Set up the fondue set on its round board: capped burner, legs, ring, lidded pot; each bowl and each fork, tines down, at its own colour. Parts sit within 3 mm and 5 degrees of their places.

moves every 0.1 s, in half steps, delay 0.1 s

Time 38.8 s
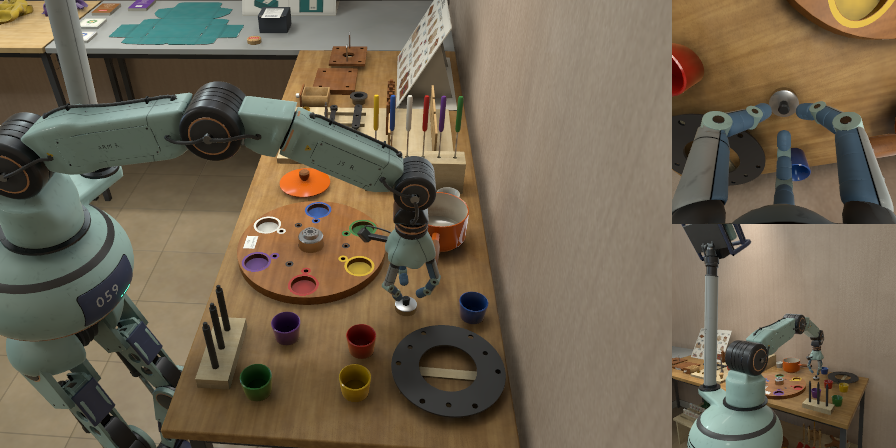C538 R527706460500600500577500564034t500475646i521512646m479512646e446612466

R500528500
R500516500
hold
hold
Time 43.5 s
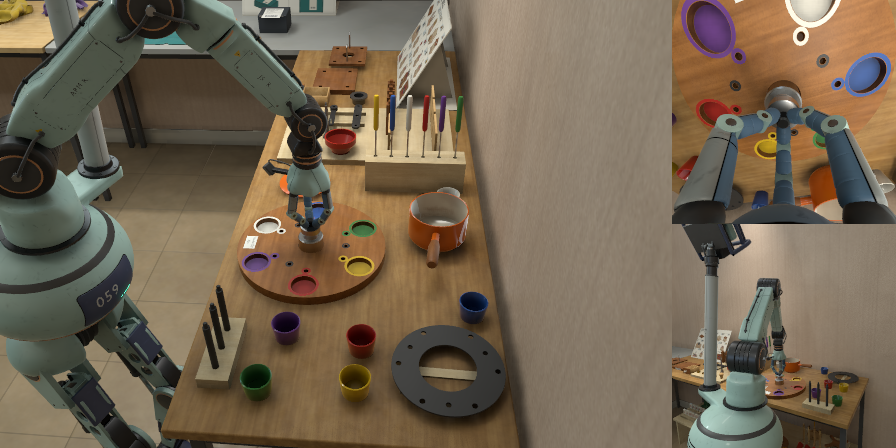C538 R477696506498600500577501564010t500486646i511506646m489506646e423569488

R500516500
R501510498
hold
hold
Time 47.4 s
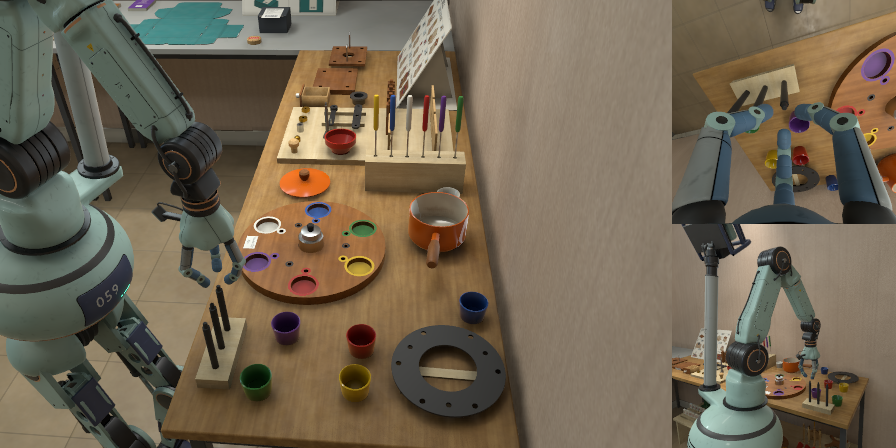C538 R439676443500600500577500564030t500477647i520512647m480512647e388545462

R499544502
R502544501
R500540500498502499500
R500532500
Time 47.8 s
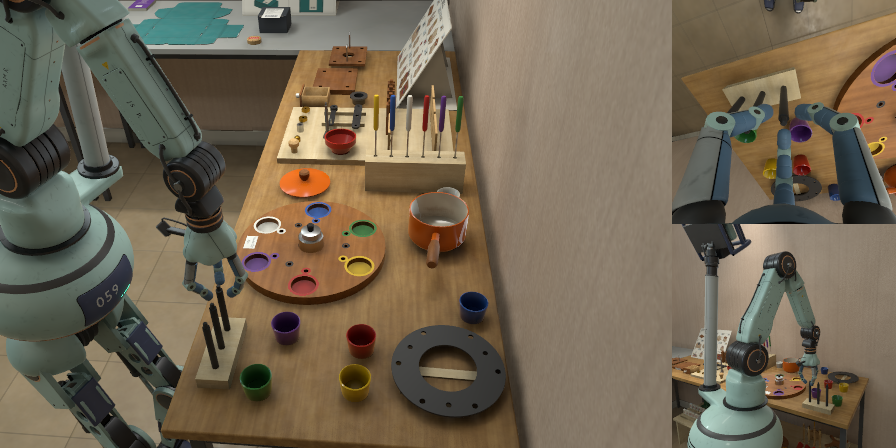C538 R439686443500600500577500564030t500477647i520512647m480512647e395549459

R500516500
hold
R500500500
Rt500505500i495496500m505497500
hold
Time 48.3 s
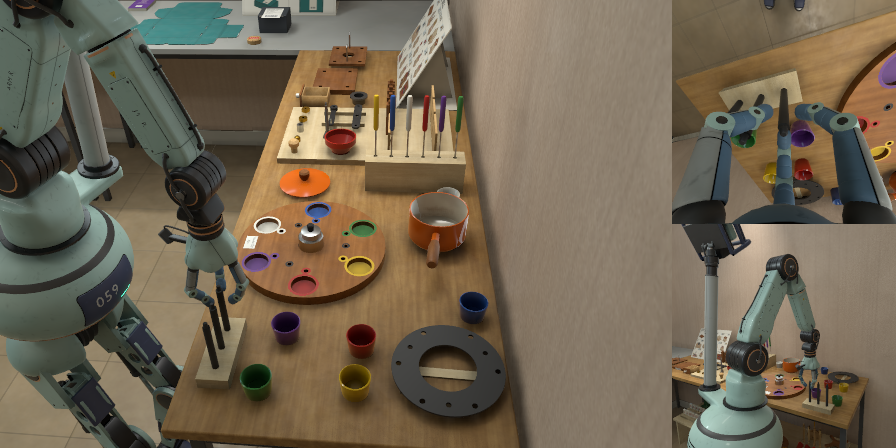C538 R439689443500600500577500564029t500477647i519512647m481512647e398551458

Rt500505500i495497500m505497500
Rt500505500i494497499m505497499
Rt500505500i494497500m505497500
Rt500505500i495497500m505497500
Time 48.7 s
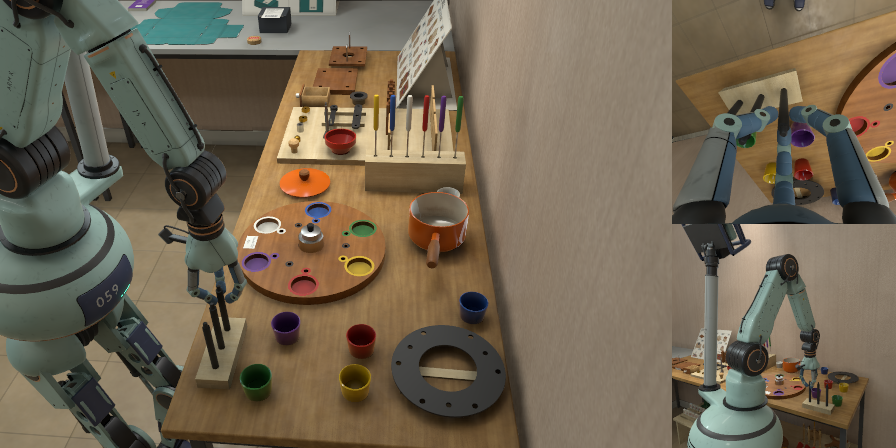C538 R439689443500600500577500564013t500485647i512507647m488507647e398551458

Rt500505500i495497500m504497500
Rt500501499i497498498m502499499
Rt500506496i491494494m508495495
Rt500512493i484491489m515491490
Rt500516492i480489487m519489487
hold
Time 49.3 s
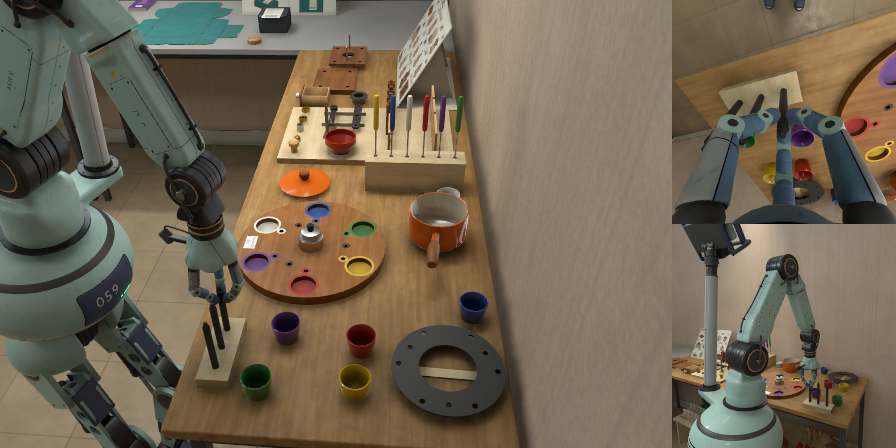C538 R439689443500600500577500564008t500487646i510505647m490506646e398551458

hold
hold
R500484500
R500468500
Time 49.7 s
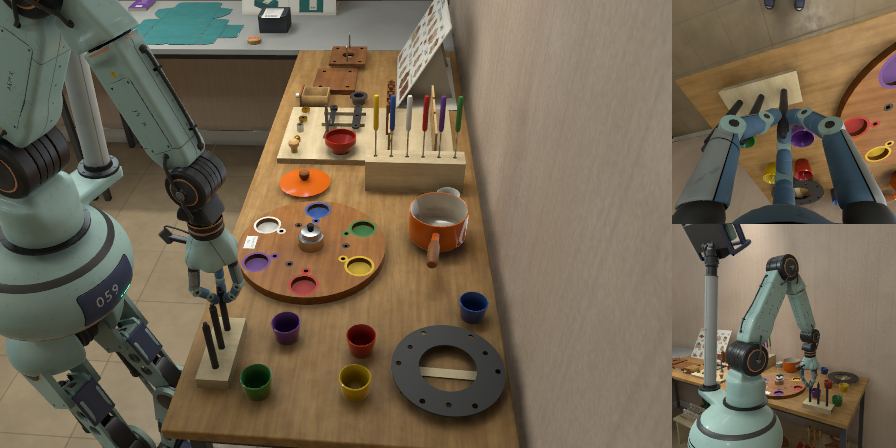C538 R439688443500600500577500564007t500488646i509506646m490506646e397550459

R499460502
R500460500
R508464503
R520472507
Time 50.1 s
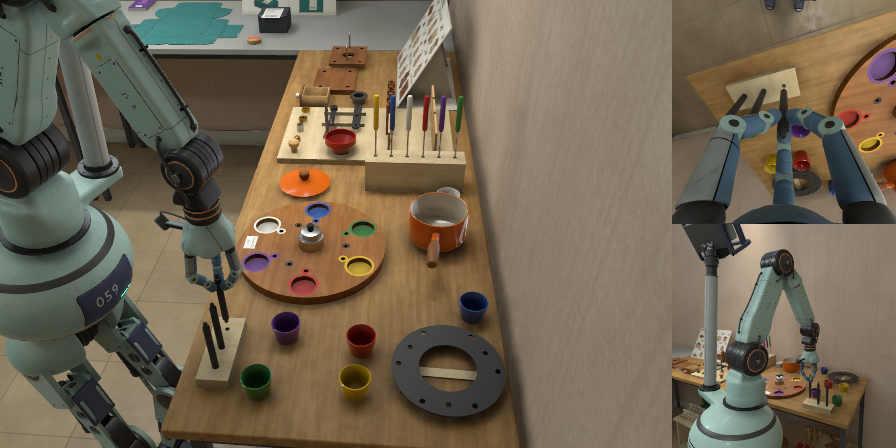C538 R439679443500600499577500564007t500488646i509506646m490506646e391547461

R541476515500502500500
R558476522500504497500
R564476524500504497500
R561478524500504497500
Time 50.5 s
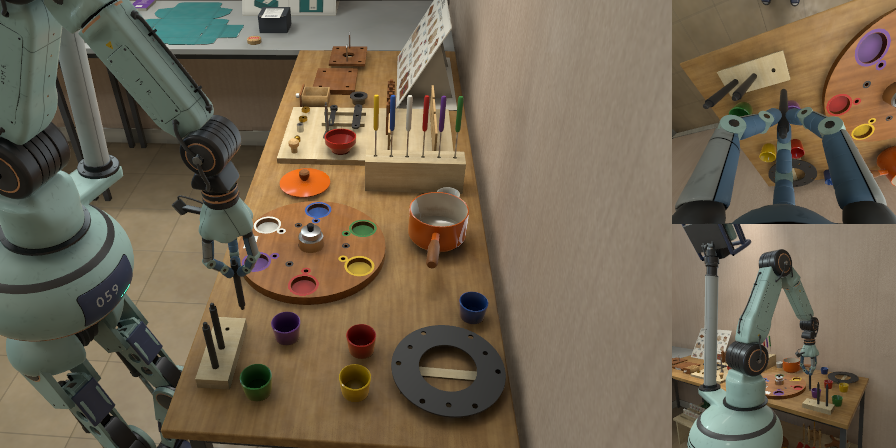C538 R449675447501600499578500562007t500488646i509506646m490506646e392547463

R545488520
R530496514
R514500505
Ri482488488
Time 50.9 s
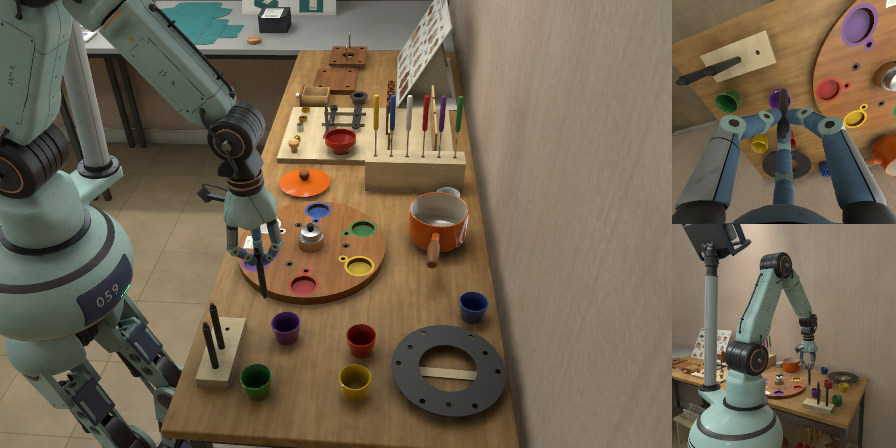C538 R457673450502600499579499561007t500488646i509506646m490506646e396548464

hold
hold
B502502503
B507507512
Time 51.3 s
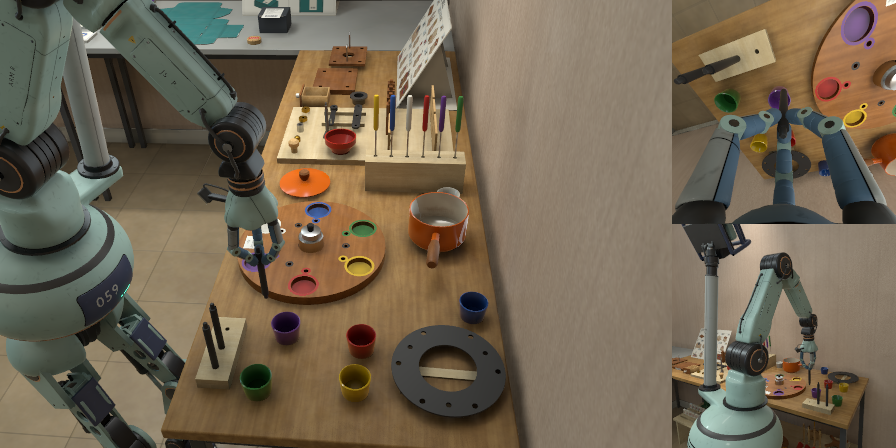C538 R458673450502600499579499561007t500488646i509505647m490506646e396549464

B514515525
B521523538
B527529547
B530532553
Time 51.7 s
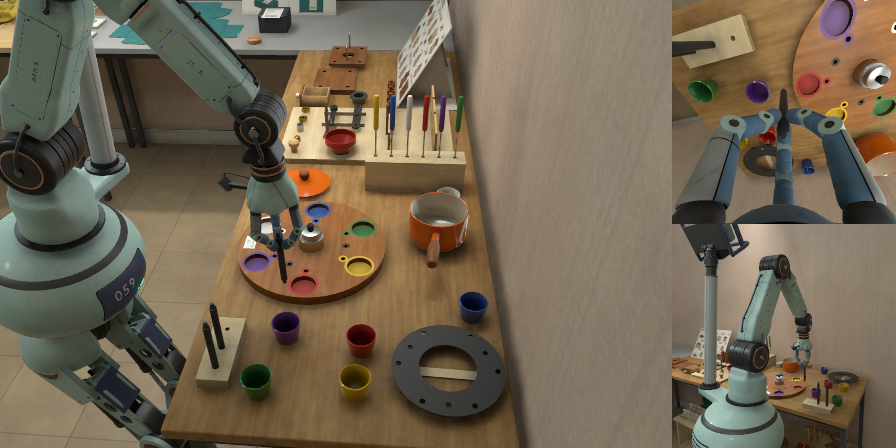C538 R468672463502600499574499568007t500488646i509505647m490506646e404549470

B530533555
B529532552
B526529547
B521523538
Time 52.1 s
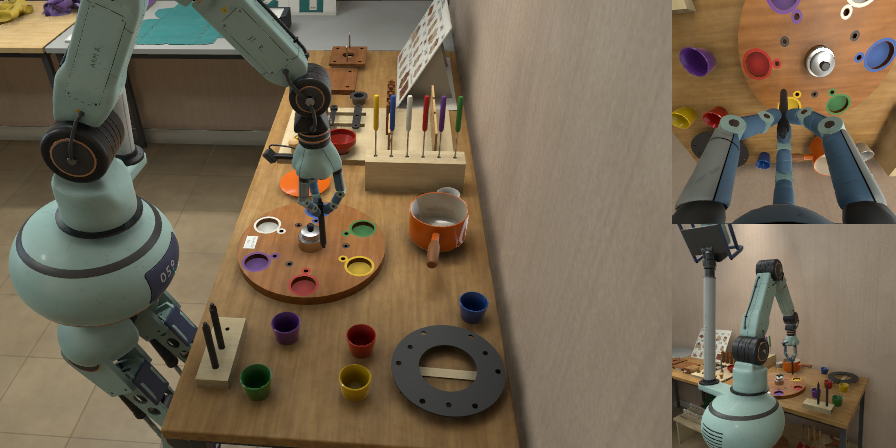C538 R486673489502600499562499579007t500488646i509505647m490506646e421549486

B515516527
B508508514
hold
hold
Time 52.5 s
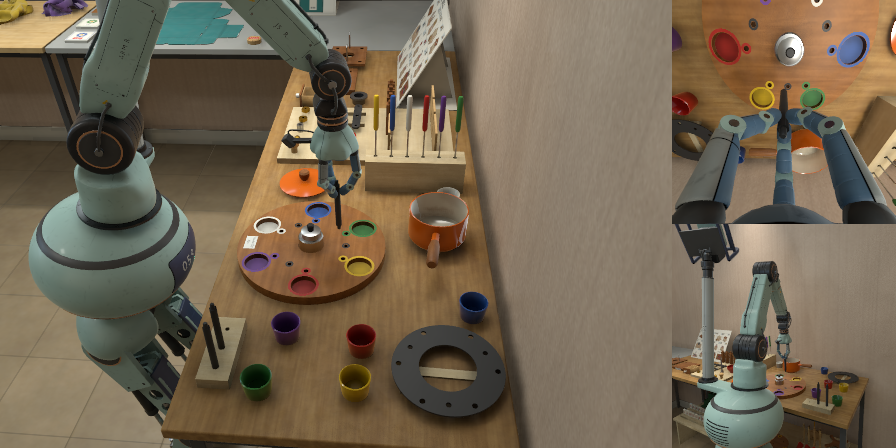C538 R493673502502600499556499583007t500488646i509505647m490506646e430549495

hold
hold
hold
R505502503
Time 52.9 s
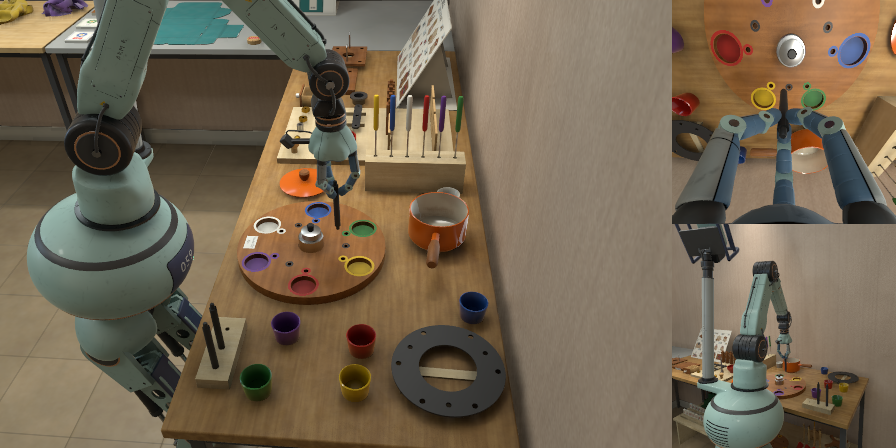C538 R492673501502600499556499583007t500488646i509505647m490506646e429549495

R507504507
R513516512500502500500
R518526516
R516528512498502499500
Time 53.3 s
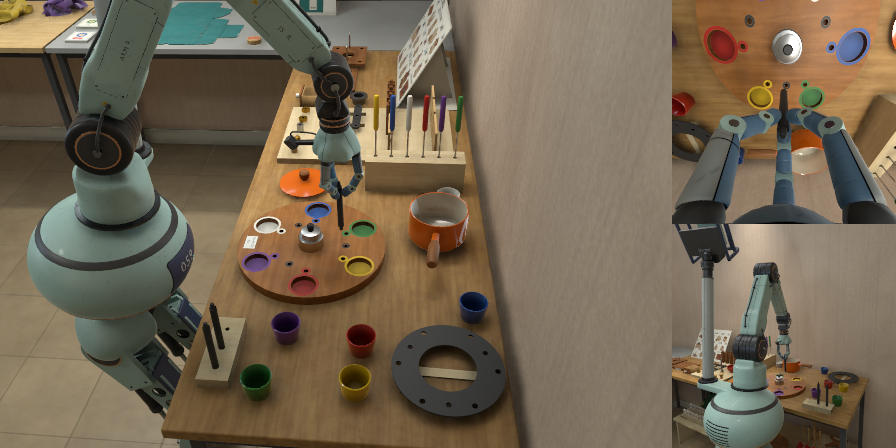C538 R494675503502600499557499582007t500488646i509505647m490506646e432550496

R510522507
R503512502
hold
hold
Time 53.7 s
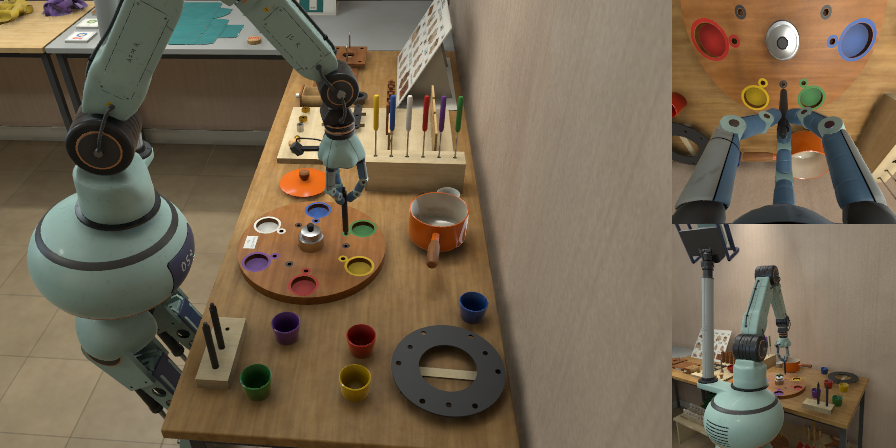C538 R496679504503600499557500582007t500488646i509505647m490506646e436553497

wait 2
R500512500
R500524500
R501530498
R500530497
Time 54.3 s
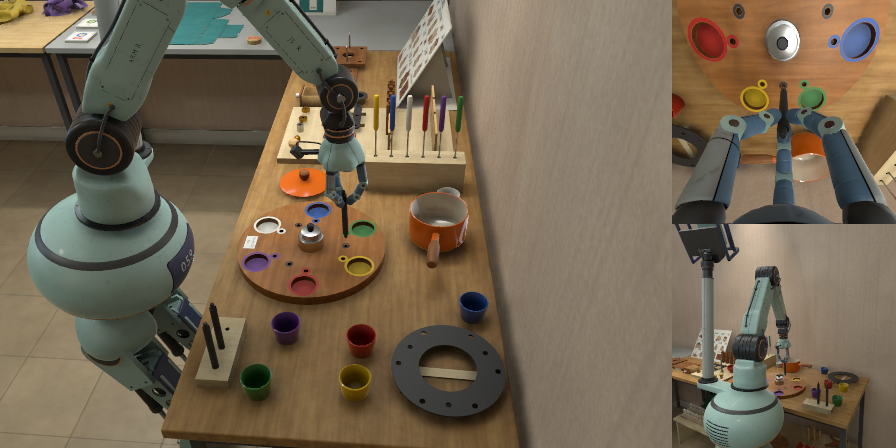C538 R496682504503600499557499582007t500488646i509505647m490506646e438554497

R498526499
R498520499
R500516500
R500516500
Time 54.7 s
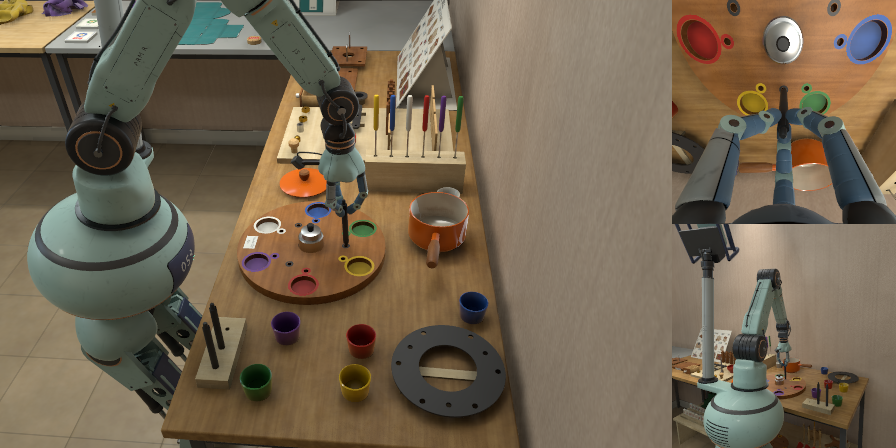C538 R496687504503600499557499582007t500488646i509505647m490506646e441556498

hold
R500502500
hold
hold
Rt500508497i491494495m510495495
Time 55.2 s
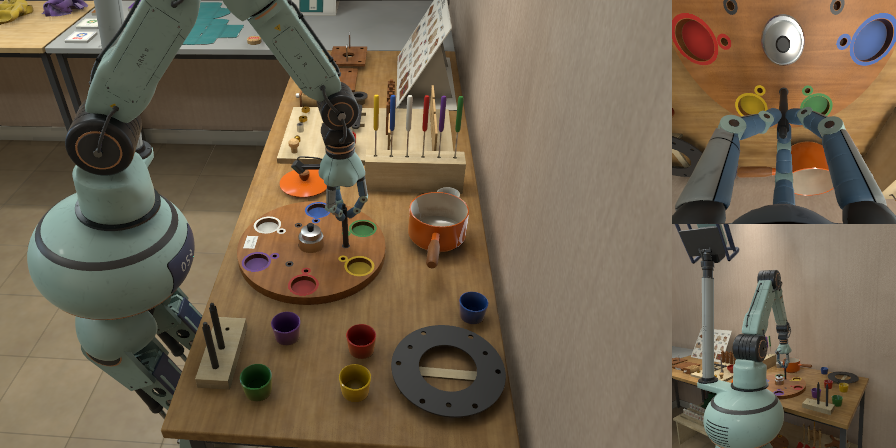C538 R496690504503600499557499582007t500488646i509505647m490506646e443557498

Rt500501500i499500500m501500500
Rt500498500i502501500m498501500
Rt500496499i503502499m496502499
Rt500494499i506503499m495502499
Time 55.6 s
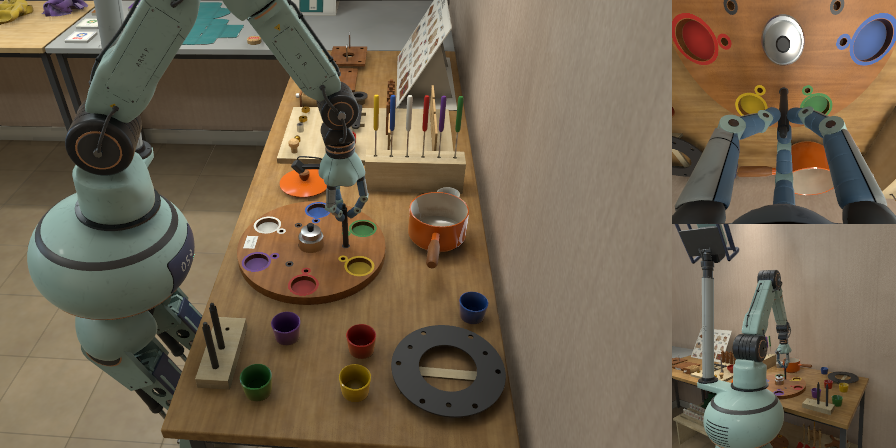C538 R496689504503600499557499582011t500486647i511507647m488507647e443557498

Rt500495500m495502500
Rt500498500m497502500
hold
R500498500t500498500i502501500m498501500
R500494500
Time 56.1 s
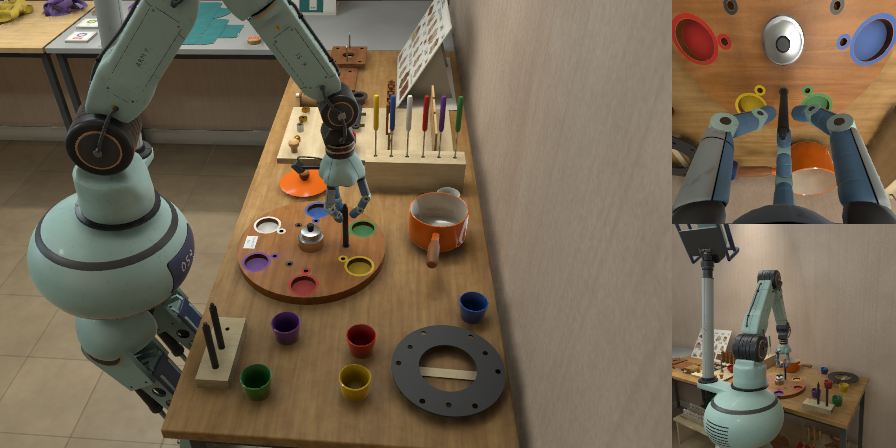C538 R496690504503600499557499582022t500481646i516509646m484509646e443557498

R500480500
R500462500
R491454491
R481456474500502500500
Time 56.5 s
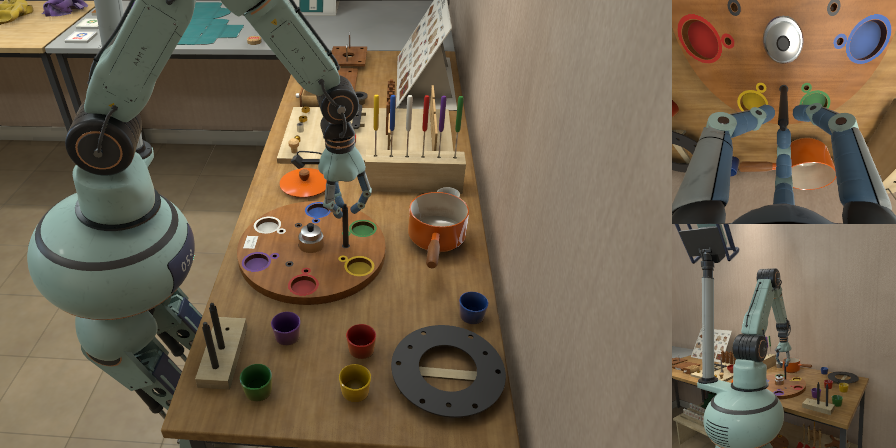C538 R496685504503600499557499582025t500479646i518510646m482510646e440555497

R466464451502506501500
R450474430502508501500
R437480416499508502500
R435482412499508502500
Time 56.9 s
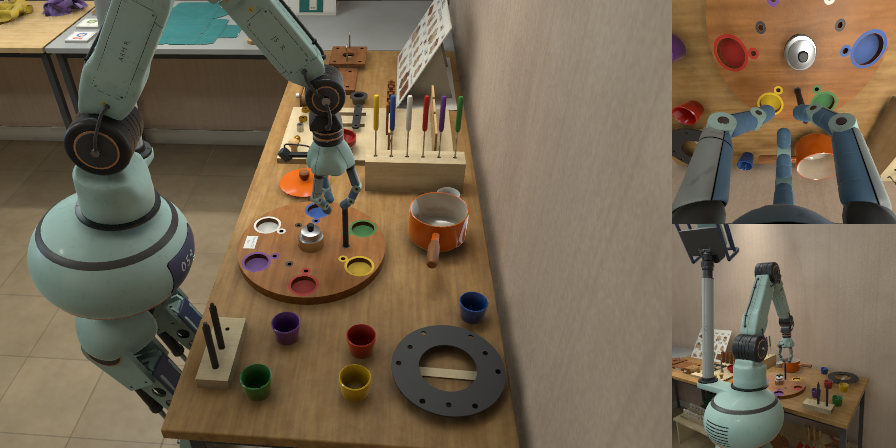C538 R489677494503600500560499580025t500479646i518510646m482510646e430549493

R434488413500510503500
R431496414500510503500
R430502416499508502500
R427504416499508502500
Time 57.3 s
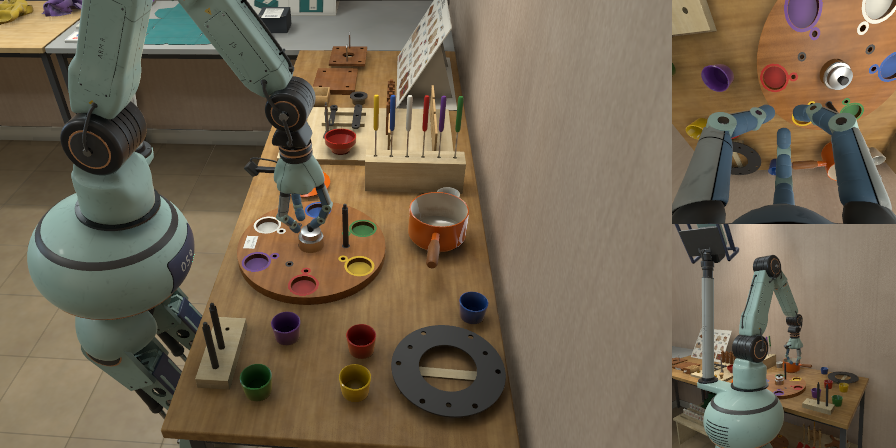C538 R472675473502600500566498575025t500479646i518510646m482510646e418544486

R427504416499508502500
R428502414499510502500
R430500413498510503500t500498500i502501500m498502500
R428502412498508503500
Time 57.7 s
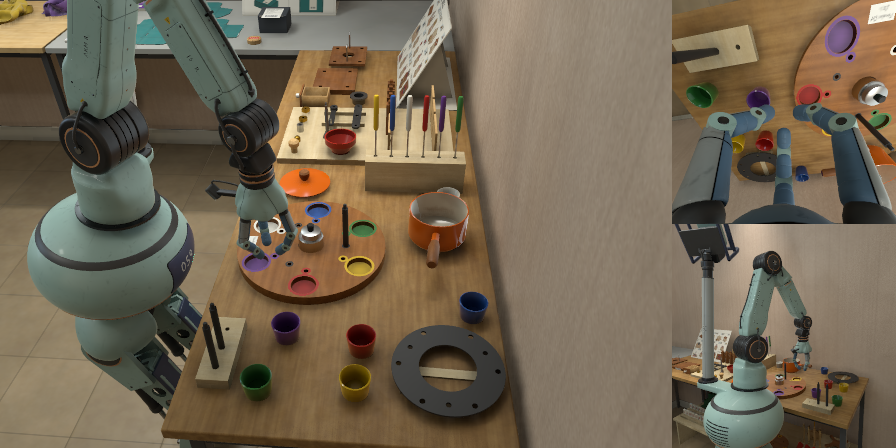C538 R459675458502600501571498571025t500479646i518510646m482510646e413543483

R430502416499508502500
R432502417499508502500
R442504429498508503500
R458508448498506503500
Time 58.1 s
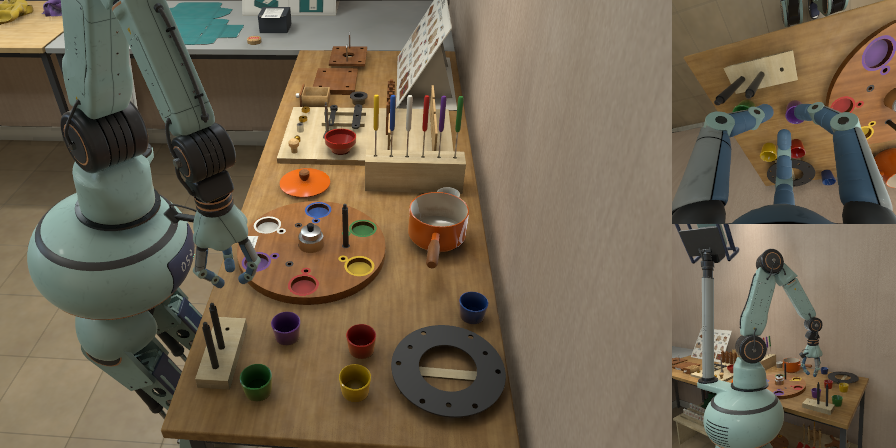C538 R444675440501600501575499566030t500477646i520511646m480512646e410542478

R476506468
hold
hold
hold
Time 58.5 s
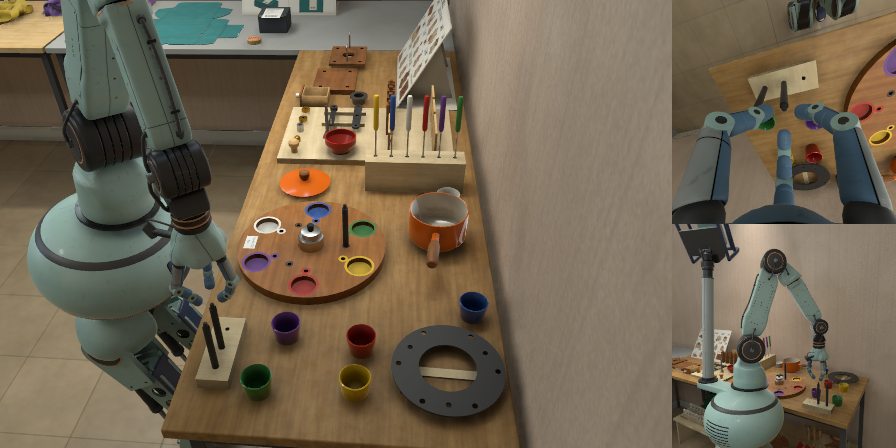C538 R437676432500600500577500564030t500477646i520511646m480512646e410543475

R500516500
R500532500499502502500
R501542498
R500544500500500500500
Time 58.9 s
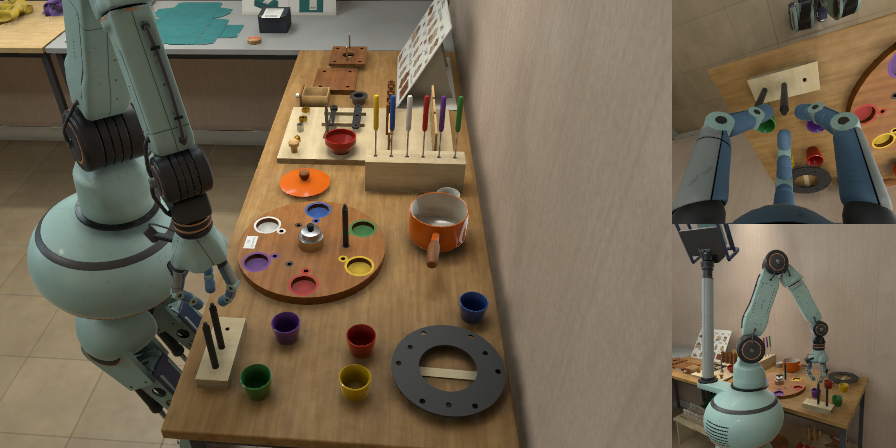C538 R437680432500600500577501564030t500477646i520511646m480512646e412544472

R500538500
R500530500
R500518500
hold
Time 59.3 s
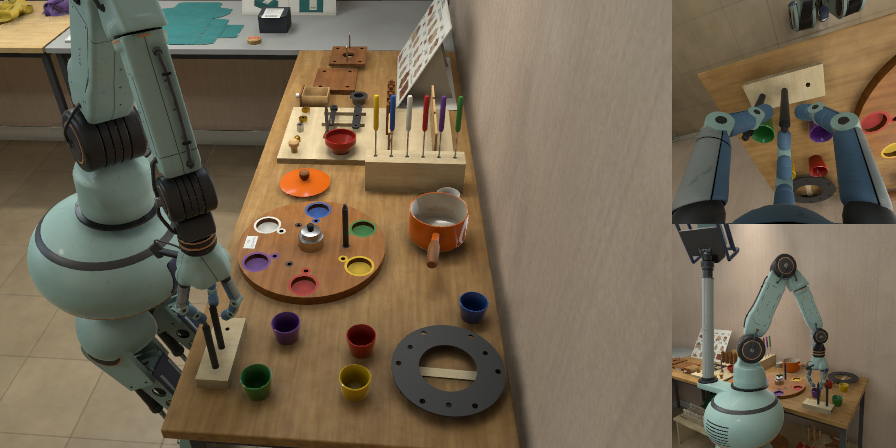C538 R438688432499600500577501564030t500477646i520511646m480512646e417548466

hold
Rt500504500i496498500m503498500
hold
Rt500504500i496498500m503498500
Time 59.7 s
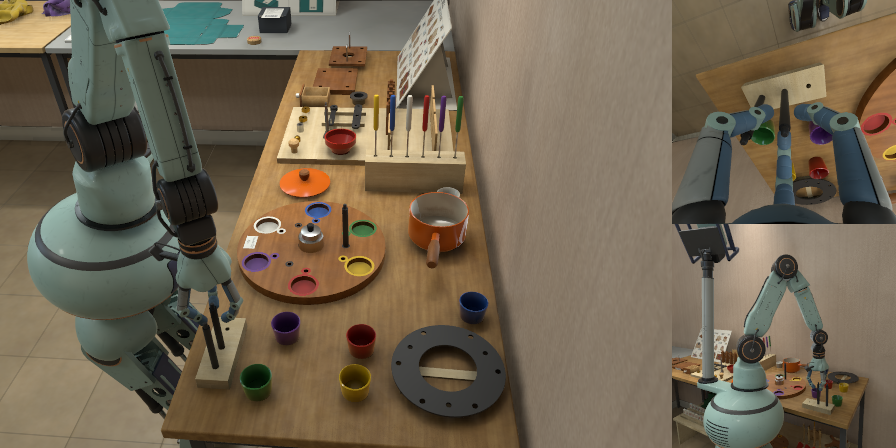C538 R437689432499600500577501564026t500479646i518510647m481511646e418548465

Rt500504500i496498500m504498500
Rt500504500i496498500m504498500
Rt500504500i496497500m504498500
Rt500504500i496497500m504497500
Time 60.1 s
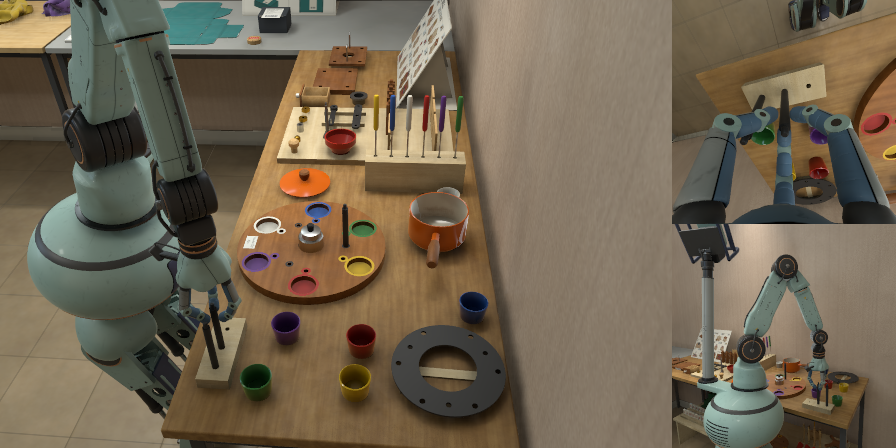C538 R437689432500600500577501564016t500484646i514508647m485509646e418548465

Rt500504500i496497500m504497500
Rt500504500i495497500m504497500
Rt500501500i498499499m501499500
Rt500506497i492495495m508496496
Rt500511494i485491490m515492491
Rt500515491i481489487m519489487
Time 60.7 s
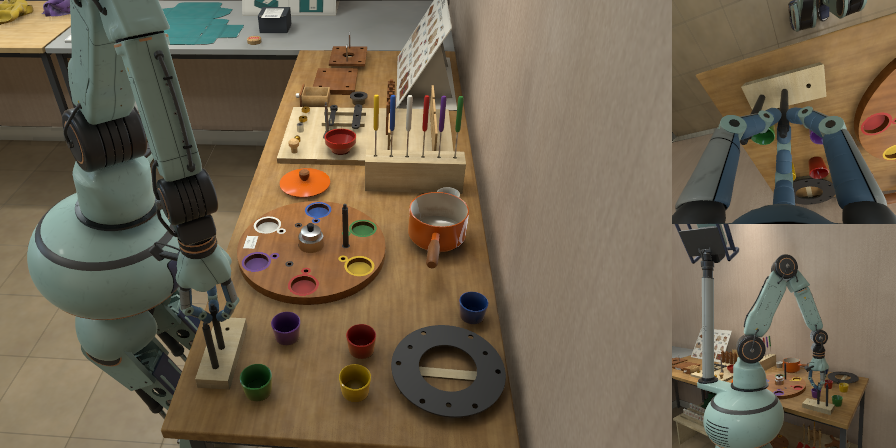C538 R437688432500600500577501564008t500488647i510506647m489506647e418548465

Rt500514492
Rm517490488
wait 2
R500482500
R500466500
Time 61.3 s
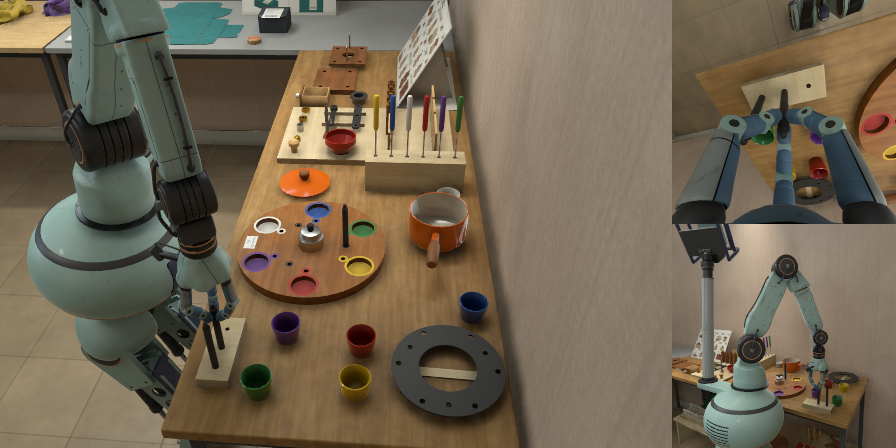C538 R437688432499600500577501564007t500489646i510505646m490506646e417547466

R499458502
R501458506
R511468523
R522482545
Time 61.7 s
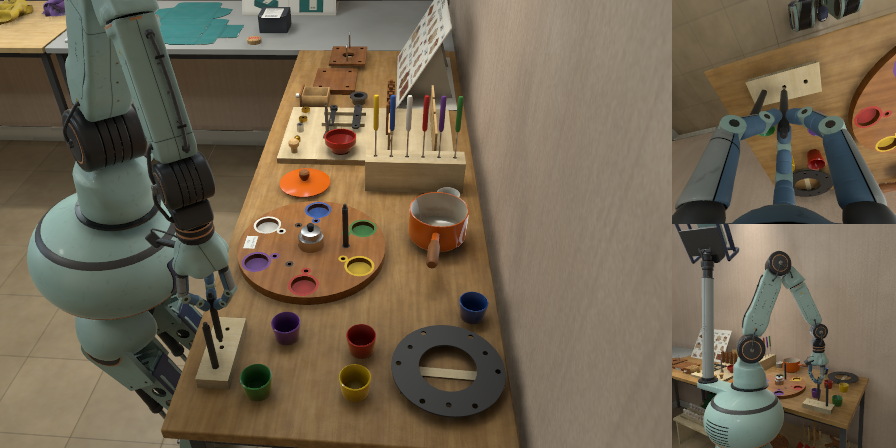C538 R437680432500600499577501564007t500489646i510505646m490506646e413544472

R530492571
R537498586
R540500592
R541502593501500498500
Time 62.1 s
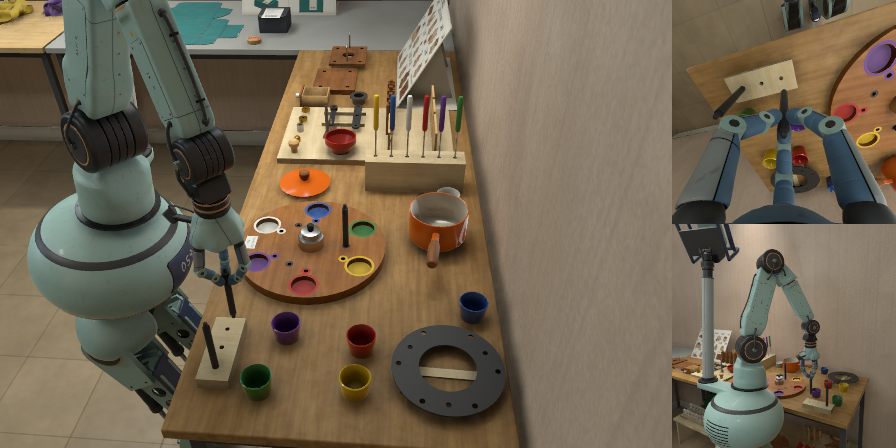C538 R444678446499600499577501564007t500489646i510505646m490506646e411542480

R544502593
R547500593500500497500
R547498593
R547498593
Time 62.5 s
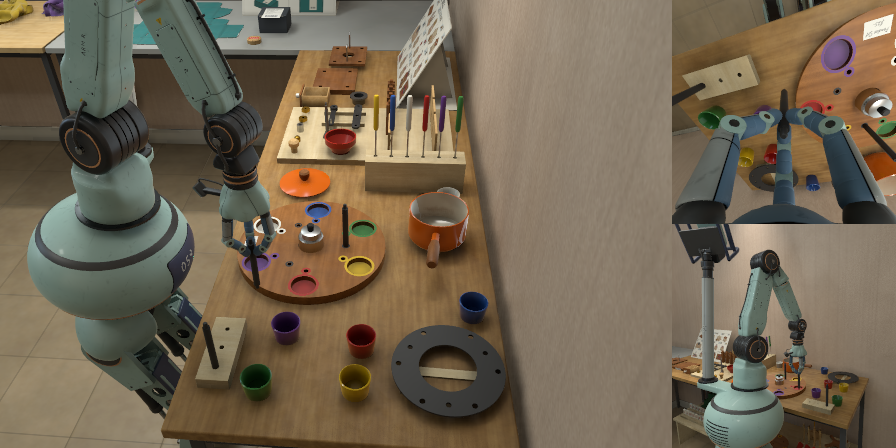C538 R454678468500600498577501564007t500489646i510505646m490506646e412542487

R543500587
R541502581
R532504562
R521506540501500498500
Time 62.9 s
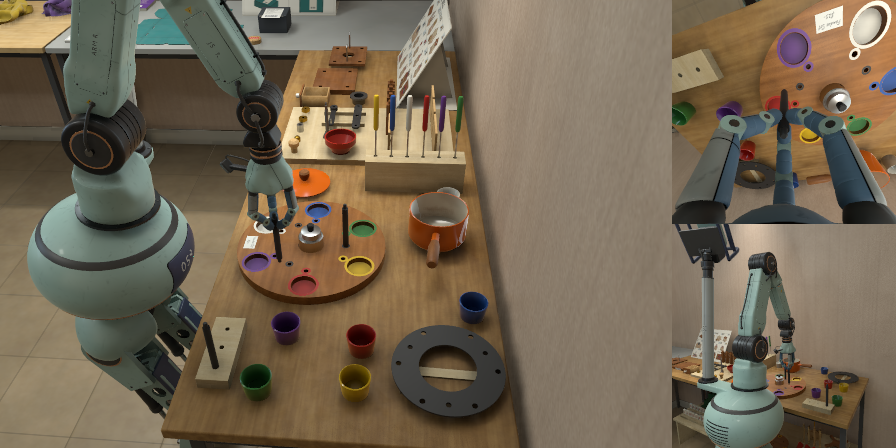C538 R462678485500600497577501564007t500489646i510505646m490506646e415543491

R510504520
hold
hold
hold
